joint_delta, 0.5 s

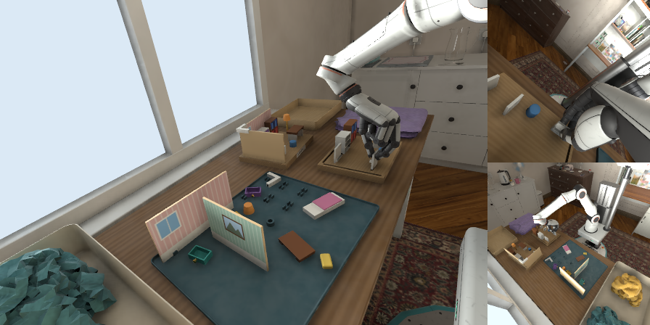R joints 28 27 91 -56 122 109, 429 -271 73, -4 10 -99, -100 -3 3, 1, tips 21 56 177, 33 79 178, 9 78 178, -14 61 79, -31 60 72. Torso joints 357. Base. Camera 267 529 486, 60 -65 -47, -78 -61 -14

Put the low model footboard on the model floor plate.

R475484532502459578499t501512496i499494498m499493497r500500500l501500500 B500500500
